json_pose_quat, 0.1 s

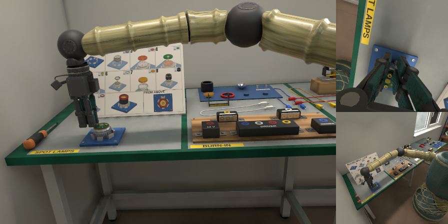R 851 271 66, -1 0 -100, 79 -61 0, 14. Base. Camera 62 479 367, 79 -51 -35, -56 -82 -7
{"arm": {"position": [0.851, 0.271, 0.066], "rotation": [0.001, -0.898, -0.439, 0.004], "gripper": 0.014}, "base": [0.000, 0.000, 0.000]}

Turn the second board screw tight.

{"arm": {"position": [0.842, 0.275, 0.067], "rotation": [0.003, -0.771, -0.637, 0.001]}}
